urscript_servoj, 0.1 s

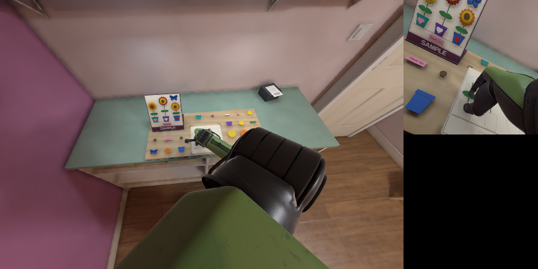R joints -14 25 105 -63 60, 407 -326 30, 8 14 -99, 71 -70 -4, 12, tips 15 27 124, 15 65 125, 6 43 74, -10 40 66. Torso joints 815. Base. Head -46 57. Camera 97 -50 756, 37 -39 -84, -72 -69 0
servoj([-0.2435, 0.4284, 1.8401, -1.1009, 1.0411])
rq_move(224)
set_thumb([0.015, 0.027, 0.124])
set_index([0.015, 0.065, 0.125])
set_middle([0.006, 0.043, 0.074])
set_ring([-0.010, 0.040, 0.066])
set_torso([0.815])
set_base([0.000, 0.000, 0.0000])
set_head([-0.8072, 1.0034])

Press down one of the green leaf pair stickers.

servoj([-0.2579, 0.4383, 1.8914, -1.1298, 1.0440])
rq_move(196)
set_thumb([0.015, 0.021, 0.124])
set_index([0.015, 0.075, 0.125])
set_base([0.000, 0.000, 0.0004])
